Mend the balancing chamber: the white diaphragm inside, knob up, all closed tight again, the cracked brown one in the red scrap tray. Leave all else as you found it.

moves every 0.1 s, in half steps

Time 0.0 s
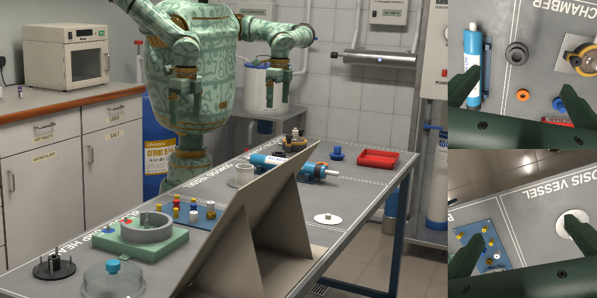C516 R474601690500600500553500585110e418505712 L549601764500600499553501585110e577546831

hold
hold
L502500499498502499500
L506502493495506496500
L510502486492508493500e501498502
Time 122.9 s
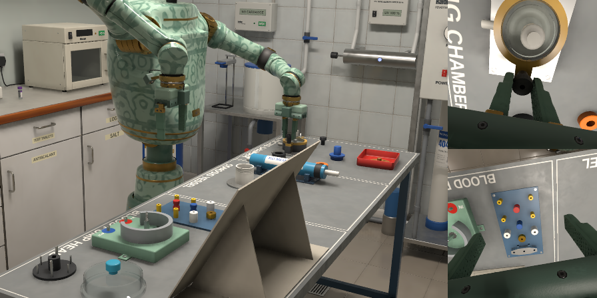C516 R467601645500600500540500592110e408505659 L566638795500600500578500437025e546572864

L498500499499616502500
L498500499499616502500
L498500499499616502500
L498500499499614502500
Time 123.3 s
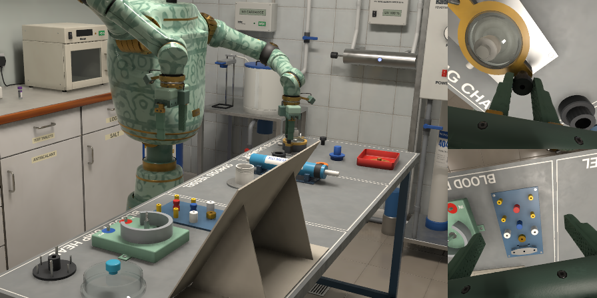C516 R467601645500600500540500592110e408505659 L566638795500600500516500401025e548567863

L498500499498614501500
L498502499498616501500
L498502499498616501500
L498502499499616502500
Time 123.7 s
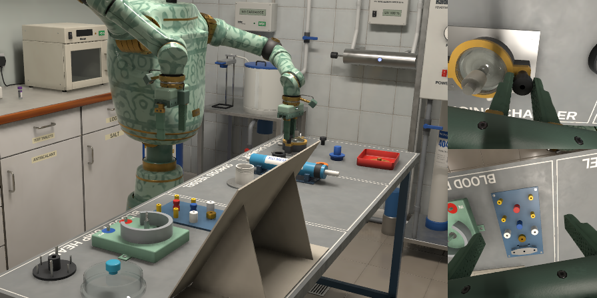C516 R467601645500600500540500592110e408505659 L566638795500600500430501429025e550562862

L498502499499616502500
L498502499499616502500
L498502499499616502500
L498502499499616502500
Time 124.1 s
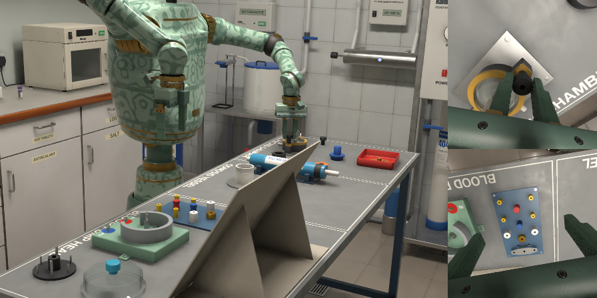C516 R467601645500600500540500592110e408505659 L566638795501600500400501504025e552558861

L498502501499616502500
L498502501499616504500
L498502501499616504500
L498502501499616502500
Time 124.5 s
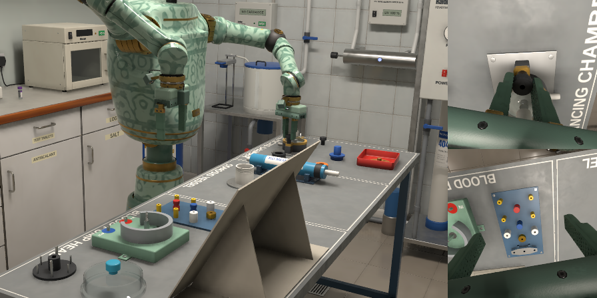C516 R467601645500600500540500592110e408505659 L566638795500600500436501577025e553553860

L498502501499616502500
L498502501499616502500
L498502501500608500511e507478483
L498502501500570500500
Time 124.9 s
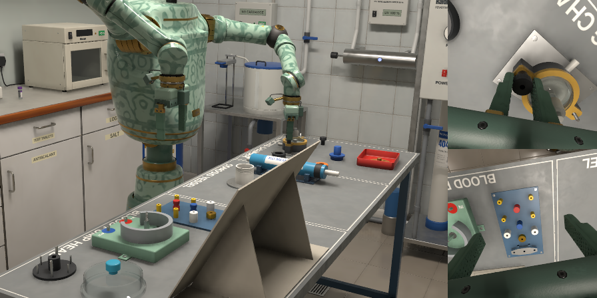C516 R467601645500600500540500592110e408505659 L566638795500600500513500599030e554549857

hold
L500498500499504502500
L500498500500492500500
L500500500500456500500
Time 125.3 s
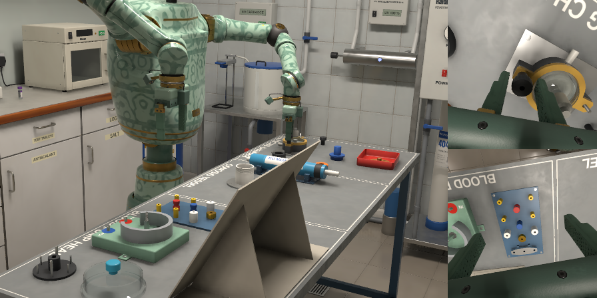C516 R467601645500600500540500592110e408505659 L565639795500600500523500597036e554548857

L500500500500416500500
L500498500500396500500
L500500500502392501500
L500500500502392501500
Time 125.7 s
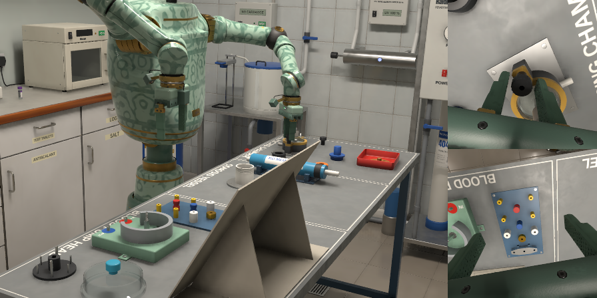C516 R467601645500600500540500592110e408505659 L565639795500600500457500590036e553552859

L499500502501390498500
L499498502501390498500
L500498500501392498500
L500500500500392500500
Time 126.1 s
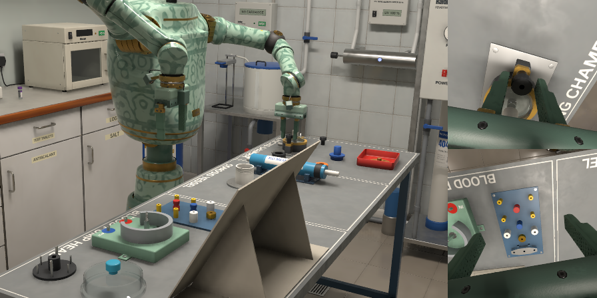C516 R467601645500600500540500592110e408505659 L566638795500600500409500542036e552556861

L498500499500392500500
L500500500500392500500
L500500500502390501500
L499500502502390501500
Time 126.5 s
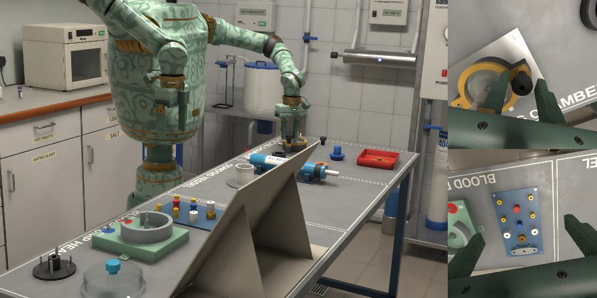C516 R467601645500600500540500592110e408505659 L566639795500600500410499457036e551560862

L498500499501392498500
L498500499501392498500
L500500500500392500500
L500498500502392501500
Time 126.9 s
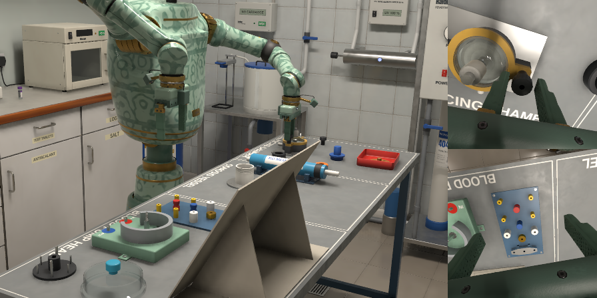C516 R467601645500600500540500592110e408505659 L565639795500600500458500409036e549565863

L500498500502392501500
L500500500501390498500e493516502
L500500500501390498500
L498500501500392500500
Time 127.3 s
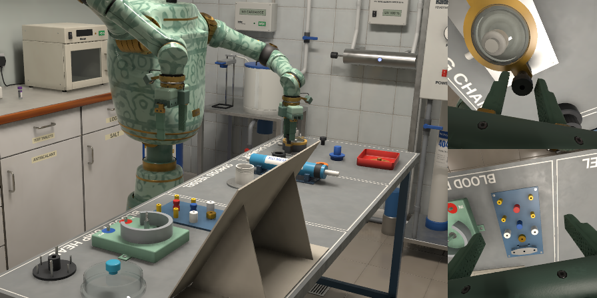C516 R467601645500600500540500592110e408505659 L566639795500600500535500406036e547569864

L500500500500400500500
L500500500500434500500
hold
hold
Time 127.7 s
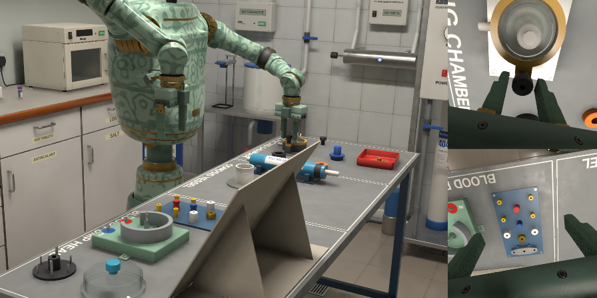C516 R467601645500600500540500592110e408505659 L565639795500600500581500441036e545572864

hold
L500498500500500500476
hold
hold
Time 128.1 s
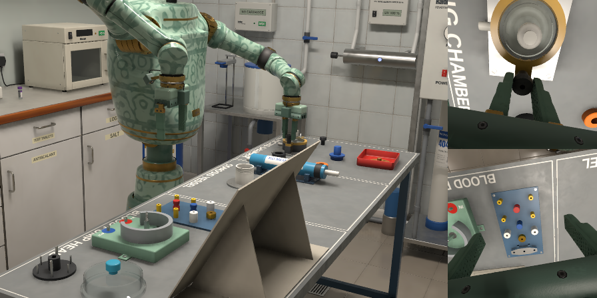C516 R467601645500600500540500592110e408505659 L565639795500600500581500441025e546572864

hold
L499500502500526500500
L499500502500570500500
L499500502500602500500
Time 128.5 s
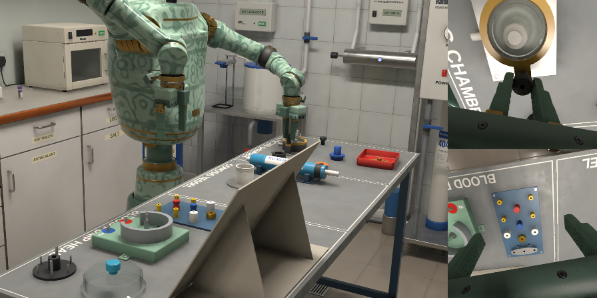C516 R467601645500600500540500592110e408505659 L565639795500600500558500418025e546571864

L500500500500614500500
L500500500500616500500
L500500500500616500500
L500500500498616499500
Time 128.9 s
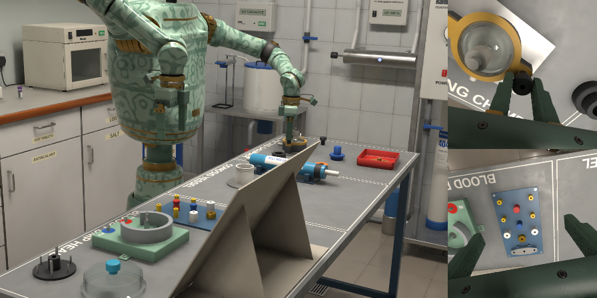C516 R467601645500600500540500592110e408505659 L565639795500600500489500401025e548566863

L500500500498616501500
L500500500498616501500
L500500500498616501500
L498500499498616501500
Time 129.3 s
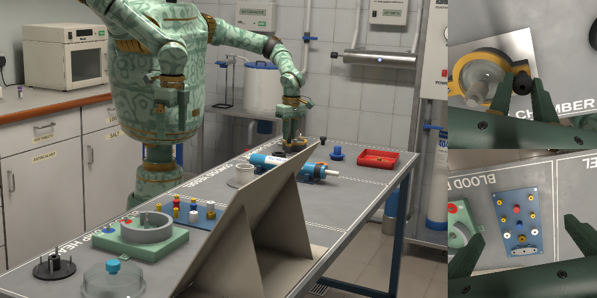C516 R467601645500600500540500592110e408505659 L566639795500600500413500451025e550561862

L498500499498616501500
L498500499498600501500
L498500499499570502500
L498500499499548502500
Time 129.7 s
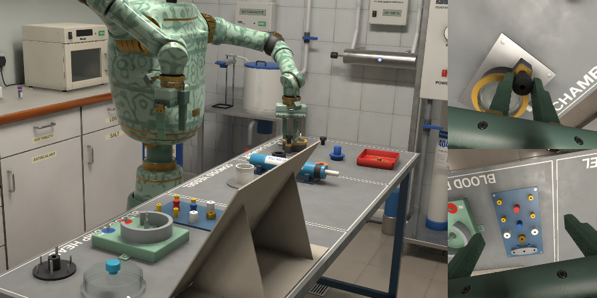C516 R467601645500600500540500592110e408505659 L566639795501600500400501508025e552557861

L498500499499538502500
L498500499499538502500
L498500499499538502500
L498500499499538502500
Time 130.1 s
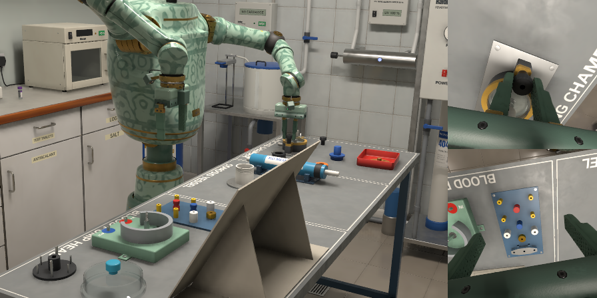C516 R467601645500600500540500592110e408505659 L566639795501600500408501538025e552556861

L498500499499538502500
L496500499499540502500
L496500499499540502500
L498500501499534502500
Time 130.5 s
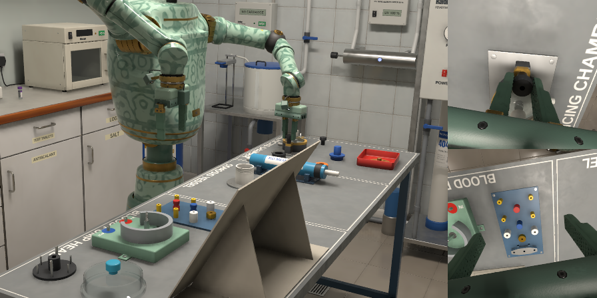C516 R467601645500600500540500592110e408505659 L565639795500600500421500562025e552555860

L499500502500524500500
L499500502500516500500
L499500502500514500500
L499500502500514500500
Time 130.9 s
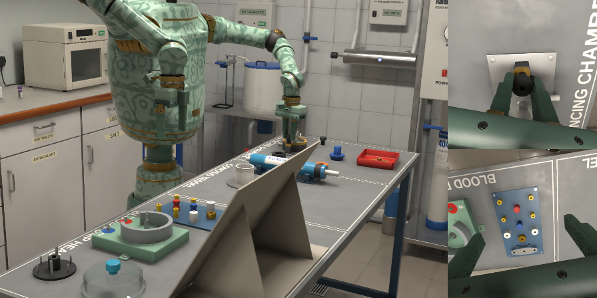C516 R467601645500600500540500592110e408505659 L565639795500600500429500570024e553554860

L499500502500514500500
L499500502502516501500
L499500502502516501500
L499500502500514500500
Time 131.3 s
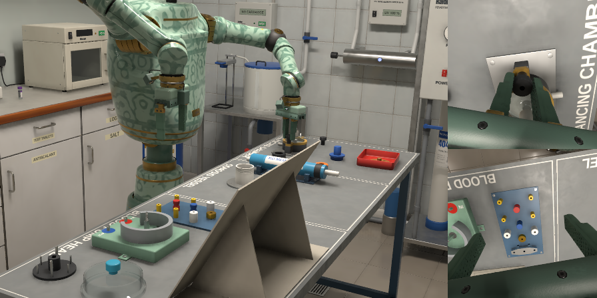C516 R467601645500600500540500592110e408505659 L566639795500600500435500576024e553553860

L499500502500514500500
L499500502500516500500
L499500502500498500500
hold
